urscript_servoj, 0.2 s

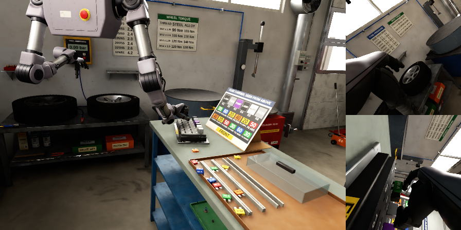R joints -19 18 65 -110 -38 82, 351 -484 83, 24 -87 -43, 97 18 19, 22, tips 15 20 109, 23 71 108, 5 43 74, -11 40 66, -27 37 59. L joints -25 5 135 0 -45 -2, 408 287 310, 47 8 -88, -88 10 -46, 96, tips 15 12 123, 26 -105 124, 5 -106 125, -16 -106 122, -40 -102 103. Torso joints 714. Base. Camera -1001 -590 508, 94 15 -29, 18 -98 5
servoj([-0.3360, 0.3095, 1.1355, -1.9273, -0.6550, 1.4303]) # right
rq_move(196) # right
set_thumb([0.015, 0.020, 0.109]) # right
set_index([0.023, 0.071, 0.108]) # right
set_middle([0.005, 0.043, 0.074]) # right
set_ring([-0.011, 0.040, 0.066]) # right
set_little([-0.027, 0.037, 0.059]) # right
servoj([-0.4368, 0.0853, 2.3559, -0.0044, -0.7837, -0.0405]) # left
rq_move(0) # left
set_thumb([0.015, 0.012, 0.123]) # left
set_index([0.026, -0.105, 0.124]) # left
set_middle([0.005, -0.106, 0.125]) # left
set_ring([-0.016, -0.106, 0.122]) # left
set_little([-0.040, -0.102, 0.103]) # left
set_torso([0.714])
set_base([0.000, 0.000, 0.0000])

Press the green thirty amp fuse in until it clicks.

servoj([-0.3268, 0.3021, 1.0997, -1.9586, -0.6570, 1.4611]) # right
rq_move(195) # right
set_thumb([0.016, 0.020, 0.109]) # right
set_index([0.023, 0.073, 0.110]) # right
set_little([-0.027, 0.037, 0.060]) # right
servoj([-0.4378, 0.0926, 2.3575, -0.0048, -0.7848, -0.0337]) # left
